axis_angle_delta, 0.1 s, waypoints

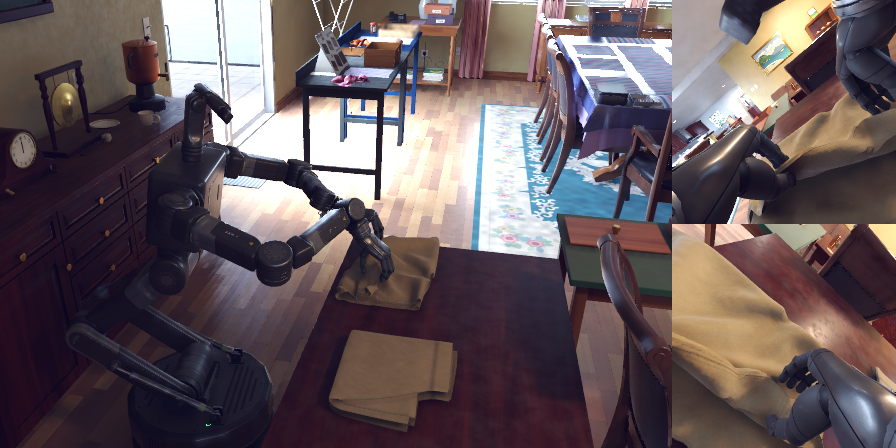R 620 -102 41, -14 1 -99, 98 -14 -14, 45, tips 15 17 124, 21 77 125, 4 76 125, -13 77 122, -28 79 109. L 624 68 65, 47 -7 -88, -87 13 -47, 0, tips 16 -39 125, 21 -53 126, 9 -52 127, -13 -47 122, -27 -49 110. Base. Camera 625 -1789 1026, -6 90 -44, 100 7 0

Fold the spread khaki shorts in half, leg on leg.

right position: 0.0 0.1 -1.1; rotation: 0.43 -0.89 -0.14 0.2; gripper: 4.4; thumb: 0.0 0.0 0.0; index: 0.0 0.0 0.0; middle: 0.0 0.0 0.0; ring: 0.0 0.0 0.0; little: 0.0 0.0 0.1
left position: 0.0 -0.1 0.1; rotation: -0.58 0.81 0.05 0.4; gripper: 0.0; thumb: 0.3 -3.7 -2.0; index: -0.1 2.0 -0.9; middle: -0.3 1.3 -0.7; ring: 0.0 0.0 0.0; little: 0.0 0.0 0.0
base: 0.0 0.0 0.0
